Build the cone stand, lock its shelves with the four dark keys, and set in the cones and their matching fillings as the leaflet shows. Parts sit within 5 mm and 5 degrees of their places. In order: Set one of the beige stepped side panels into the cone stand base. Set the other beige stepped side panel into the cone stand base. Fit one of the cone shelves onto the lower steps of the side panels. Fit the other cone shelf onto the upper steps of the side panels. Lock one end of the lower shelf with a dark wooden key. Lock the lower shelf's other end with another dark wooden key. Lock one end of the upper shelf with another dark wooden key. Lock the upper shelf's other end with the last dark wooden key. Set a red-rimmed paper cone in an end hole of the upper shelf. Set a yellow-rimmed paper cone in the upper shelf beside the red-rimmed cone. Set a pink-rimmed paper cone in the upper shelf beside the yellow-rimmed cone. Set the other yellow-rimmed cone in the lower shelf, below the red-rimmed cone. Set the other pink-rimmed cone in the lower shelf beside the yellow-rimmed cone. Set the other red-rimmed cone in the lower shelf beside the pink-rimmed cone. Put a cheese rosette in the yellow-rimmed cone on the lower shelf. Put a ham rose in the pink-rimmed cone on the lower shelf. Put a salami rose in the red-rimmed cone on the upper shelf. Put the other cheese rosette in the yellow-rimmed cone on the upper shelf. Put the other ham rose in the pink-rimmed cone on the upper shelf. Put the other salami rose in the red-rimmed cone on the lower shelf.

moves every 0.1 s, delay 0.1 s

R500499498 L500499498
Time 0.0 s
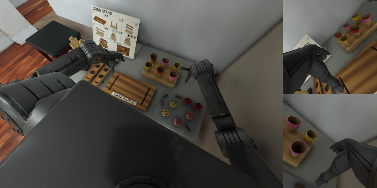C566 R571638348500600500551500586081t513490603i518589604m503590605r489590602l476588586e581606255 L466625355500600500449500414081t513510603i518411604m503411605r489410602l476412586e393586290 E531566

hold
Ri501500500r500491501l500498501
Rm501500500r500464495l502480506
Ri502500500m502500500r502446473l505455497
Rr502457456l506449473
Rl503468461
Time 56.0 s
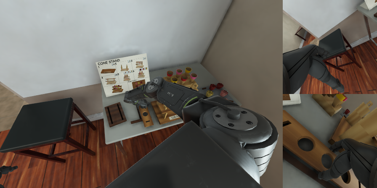C551 R502687373500600500596500528063t513503605i520578605m505578605r492534553l483533548e521589334 L382628254500600500557500418081t513510603i518411604m503411605r489410602l476412586e410589161 E466552

R501474499r500500498l500500498
R501478499
Rt501520499r500500498l500500498
hold
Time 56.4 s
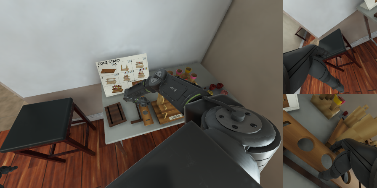C551 R502680373500600500596500528063t513502605i520577605m505578605r492533550l482533545e524583338 L382628254500600500557500418081t513510603i518411604m503411605r489410602l476412586e410589160 E466552

hold
R501499499r500501498l500501499
hold
hold
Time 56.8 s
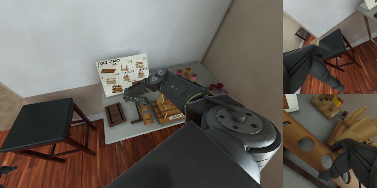C551 R502680373500600500596500528063t513502605i520577605m505578605r492534548l482534544e525583338 L382628254500600500557500418081t513510603i518411604m503411605r489410602l476412586e410589160 E466552

hold
hold
R501483500
R501467500500499500500
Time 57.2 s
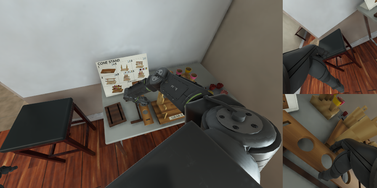C551 R502680373500600500596500528063t513502605i520577605m505578605r492534548l482534544e525582339 L382628254500600500557500418081t513510603i518411604m503411605r489410602l476412586e410589160 E466552

R503451501500496500500e521461518
R504446501500491500500e525456517
R506446502500485500500e525455515
R507448502499480500500
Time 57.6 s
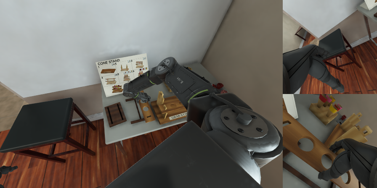C551 R503664373500600501594500534063t513502605i520578605m505578605r492534548l482534544e533568345 L382628254500600500557500418081t513510603i518411604m503411605r489410602l476412586e410589160 E466552

R508451504499477500500
R510452505499476500500
R514455508500476500500
R519458511500476500500e538468498 Le499500502
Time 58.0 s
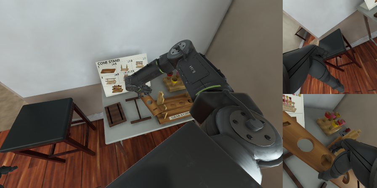C551 R506645375499600500579500561063t513502605i520577605m505578605r492534548l482534544e545554347 L382628254500600500557500418081t513510603i518411604m503411605r489410602l476412586e410589160 E466552

R526465515500476500500
R531472518500476500500
R536482521500477500500
R539490522500477500500e552501484
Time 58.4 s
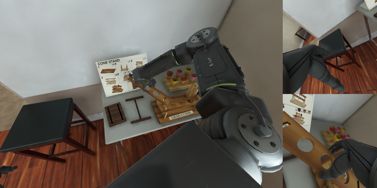C551 R514636380499600500561501579063t513502605i520577605m505578605r492534548l482534544e561547344 L382628254500600500557500418081t513510603i518411604m503411605r489410602l476412586e410589160 E466552

R542495520500477499500e557510479
R545496517500476500500e558515474
R547496512501476500500e558516468 Le499499502
R548497507501476500500e556515462
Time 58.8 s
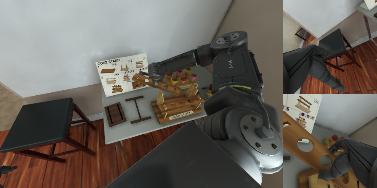C552 R530634388500600499533501594063t513502605i520577605m505578605r492534548l482534544e581550336 L382628254500600500557500418081t513510603i518411604m503411605r489410602l476412586e410589160 E466552

R549497501501476500500e551513460
R549496496501476500500
R548496491501476500500
R547497488501477500500
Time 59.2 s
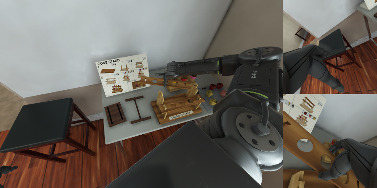C551 R546633388500600499505501600063t513502605i520577605m505578605r492534548l482534544e598554321 L382628254500600500557500418081t513510603i518411604m503411605r489410602l476412586e409589161 E466552

R547499486500477500500
R545502486500477500500
R539509487500480500500
R531514490501484500500
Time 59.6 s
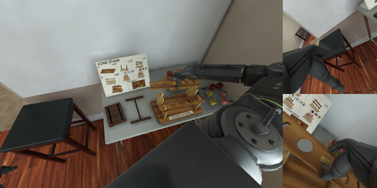C551 R562634384500600499478501598063t513502605i520577605m505578605r492534548l482534544e607555308 L382628254500600500557500418081t513510603i518411604m503411605r489410602l476412586e409589161 E466552

R520512494501490499500
hold
hold
hold
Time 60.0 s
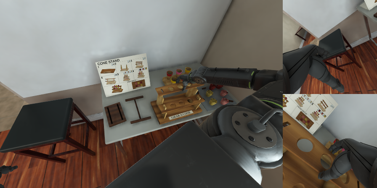C551 R567637382500600500470500595063t513502605i520577605m505578605r492534548l482534544e608555306 L382628254500600500557500418081t513510603i518411604m503411605r489410602l476412586e409589161 E466552

hold
hold
hold
R499499498
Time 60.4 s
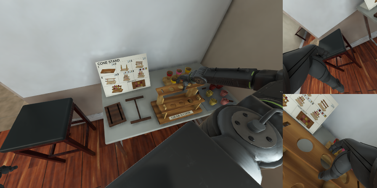C551 R567637382501600500470500595063t513502605i520577605m505578605r492534548l482534544e608555306 L382628254500600500557500418081t513510603i518411604m503411605r489410602l476412586e409589161 E466552

hold
hold
hold
R500501499500500501500
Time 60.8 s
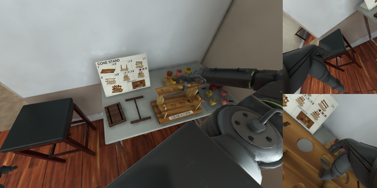C551 R567637382501600500470500595063t513502605i520577605m505578605r492534548l482534544e608555306 L382628254500600500557500418081t513510603i518411604m503411605r489410602l476412586e409589161 E466552

R501504499501500502500
R501509499
R500511498
R500509498t500520499i501490501m499491500r500501499l500501499
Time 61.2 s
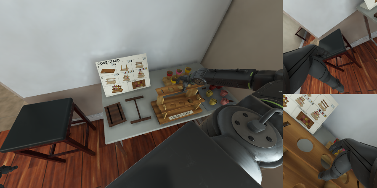C551 R567641382499600501470499595063t513502605i520577605m505578605r492534548l482534544e608555307 L382628254500600500557500418081t513510603i518411604m503411605r489410602l476412586e409589161 E466552

hold
R500501499
hold
hold
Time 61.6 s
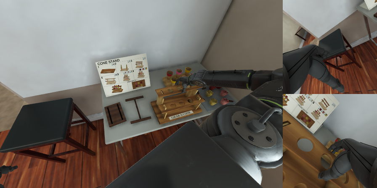C551 R567641382499600501470499595063t513502605i521578606m505578606r492535547l482535543e608555308 L382628254500600500557500418081t513510603i518411604m503411605r489410602l476412586e409589161 E466552

R500504499501500499500
R499509499502500497500
R499512498
R499512498t500515499i499492500m500492499r500501500
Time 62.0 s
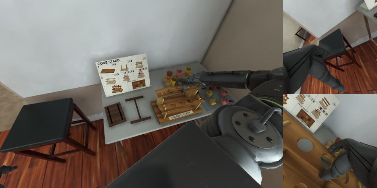C551 R567644382501600502470498595063t513502605i521578606m505578606r492535547l482535543e607556309 L382628254500600500557500418081t513510603i518411604m503411605r489410602l476412586e409589161 E466552

R500508499t500505500i500497500m500497500
R500504499500500501500t500499500i500501500m500501500r500499500e498498505
Rt500499500i500502500m500502500r500499500e499497502
Rt500499500i500502500m500502500
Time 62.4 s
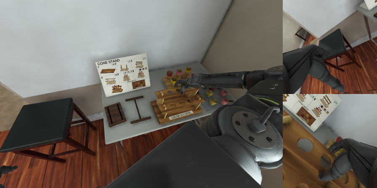C551 R566646382501600502470498595067t513500604i520579605m505579606r492535547l482535543e606555311 L382628254500600500557500418081t513510603i518411604m503411605r489410602l476412586e409589161 E466552

Rt500498500i500502500m500503500
Rt500496500i500504500m500504500
Ri500502500m500503500r500500501l500500501
Rt500497500i500501500l500499503
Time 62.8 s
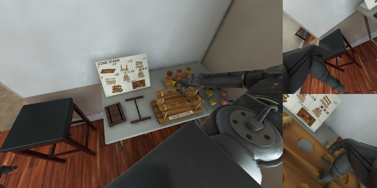C551 R566646382501600502470498595074t512496604i520583605m505583606r492535547l482535543e606555311 L382628254500600500557500418081t513510603i518411604m503411605r489410602l476412586e409589161 E466552

R500497500r500499505l500498505
R495486503i500501500r500499504l500499503
R488474509
R475467519r500500502l501500501
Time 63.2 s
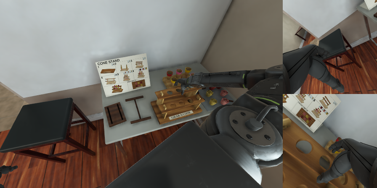C551 R564641384501600502470498595076t512495604i520584605m505583606r492534552l481533547e606555311 L382628254500600500557500418081t513510603i518411604m503411605r489410602l476412586e409589161 E466552

R464466528499501500500r500500504l501499503
R457468535
R457472535499501501500
R469480525499501501500
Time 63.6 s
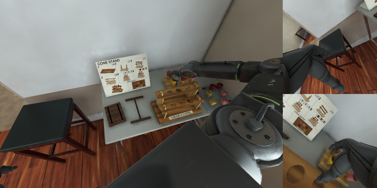C551 R550631396500600501471499596076t512495604i520584605m505583606r492534555l482532550e600554319 L382628254500600500557500418081t513510603i518411604m503411605r489410602l476412586e409589161 E466552

R484489512
hold
hold
hold
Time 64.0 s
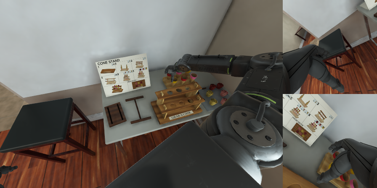C551 R548629397500600500472500596076t512495604i520584605m505583606r492534555l482532550e598554321 L382628254500600500557500418081t513510603i518411604m503411605r489410602l476412586e410589161 E466552

hold
hold
R500500500
hold
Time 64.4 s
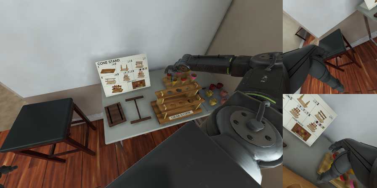C551 R548629398500600501472499596076t512495604i520584605m505583606r492534555l482532550e598554322 L382628254500600500557500418081t513510603i518411604m503411605r489410602l476412586e409589161 E466552

R501500499
hold
hold
hold
B499498500
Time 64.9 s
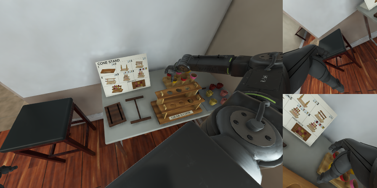C551 R548630398500600501472499596076t512495604i520584605m505583606r492534555l482532550e598554322 L382628254500600500557500418081t513510603i518411604m503411605r489410602l476412586e409589161 E466552

B497492500
B493484500
B489475500
B485467499
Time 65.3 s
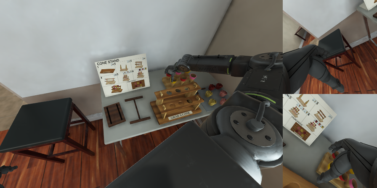C551 R549629398500600501472499596076t512495604i520584605m505583606r492534555l482532550e600554322 L383628254501600500557500418081t513510603i518411604m503411605r489410602l476412586e412589161 E466552

B482459499
B479453500
B476447500
B474443499
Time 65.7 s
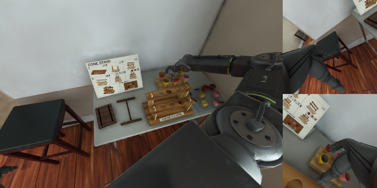C551 R548629398500600501472499596076t512495604i520584605m505583606r492534555l482532550e601554322 L382628254500600500557500418081t513510603i518411604m503411605r489410602l476412586e413589161 E466552

B473439499
B472437499
B471435500
B471434500
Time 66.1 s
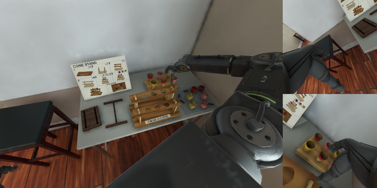C551 R548630398500600501472499596076t512495604i520584605m505583606r492534555l482532550e598554322 L382628254500600500557500418081t513510603i518411604m503411605r489410602l476412586e410589161 E466552

B471435499
B472438499
B473442499
B476446500
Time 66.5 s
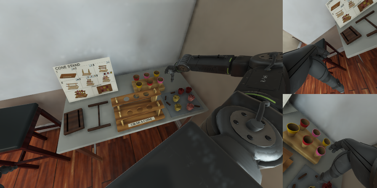C552 R548630398500600501472499596076t512495604i520584605m505583606r492534555l482532550e600554322 L382628254500600500557500418081t513510603i518411604m503411605r489410602l476412586e412589161 E466552

B478451499
B481457500
B484464500
B488472500
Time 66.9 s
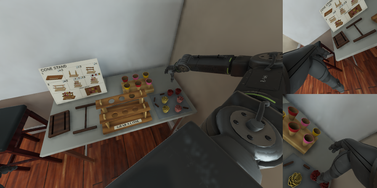C551 R547630398500600501472499596076t512495604i520584605m505583606r492534555l482532550e598554322 L381628254500600500557500418081t513510603i518411604m503411605r489410602l476412586e410589161 E466552

B491480499
B495489500
hold
hold
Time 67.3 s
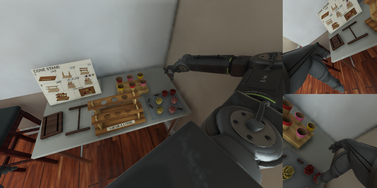C552 R547630398500600501472499596076t512495604i520584605m505583606r492534555l482532550e596554321 L381628254500600500557500418081t513510603i518411604m503411605r489410602l476412586e408589160 E466552

hold
hold
hold
hold
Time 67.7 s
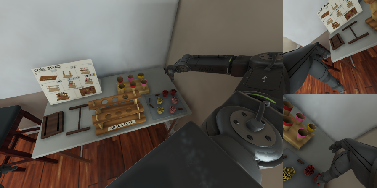C551 R548629398500600501472499596076t512495604i520584605m505583606r492534555l482532550e598554322 L382628254500600500557500418081t513510603i518411604m503411605r489410602l476412586e410589161 E466552

hold
hold
hold
hold
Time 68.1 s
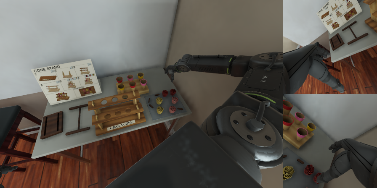C551 R548630398500600501472499596076t512495604i520584605m505583606r492534555l482532550e598554322 L382628254500600500557500418081t513510603i518411604m503411605r489410602l476412586e409589161 E466552

hold
hold
Ri499500500
Rm500496499
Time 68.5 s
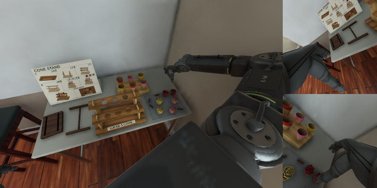C551 R548630398500600501472499596076t512495604i520584605m505583606r492534555l482532550e598554322 L382628254500600500557500418081t513510603i518411604m503411605r489410602l476412586e409589161 E466552

Rt500498500i496502500m499480495
Rt500496499i494504499m499461479
Rt500495499i494504498m500461467
Rm501476464
